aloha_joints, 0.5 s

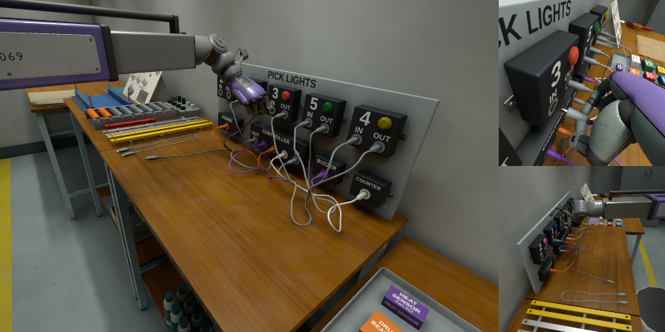R joints -12 90 188 -43 -78 118, 805 19 174, 45 -2 -89, -4 -100 0, 0, tips 17 36 105, 19 57 103, 7 32 69, -8 28 63, -17 31 56. Torso joints 693. Base. Camera 257 -513 390, 61 64 -46, 74 -67 6
[-0.202, 1.577, 0.188, -0.759, -1.365, 2.053, 0.00, 0.017, 0.036, 0.105, 0.019, 0.057, 0.103, 0.007, 0.032, 0.069, -0.008, 0.028, 0.063, -0.017, 0.031, 0.056, 0.693, 0.000, 0.000, 0.000]

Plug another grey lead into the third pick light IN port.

[-0.197, 1.582, 0.199, -0.736, -1.399, 2.014, 0.00, 0.019, 0.050, 0.096, 0.022, 0.044, 0.095, 0.007, 0.033, 0.069, -0.008, 0.028, 0.062, -0.016, 0.031, 0.056, 0.693, 0.000, 0.000, 0.000]
